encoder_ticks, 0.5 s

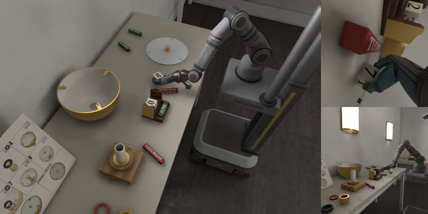R joints -24 37 16 119 -135 52 82, 515 213 812, 70 -51 -50, 59 80 0, 41, tips 14 10 105, 18 64 105, 3 64 105. Torso joints 467. Base. Camera 236 1097 1759, 17 -59 -79, -94 -34 5
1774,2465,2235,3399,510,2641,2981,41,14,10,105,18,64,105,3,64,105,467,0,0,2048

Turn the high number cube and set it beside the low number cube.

1773,2442,2240,3396,553,2624,2957,47,14,7,105,18,67,105,3,67,105,467,0,0,2048
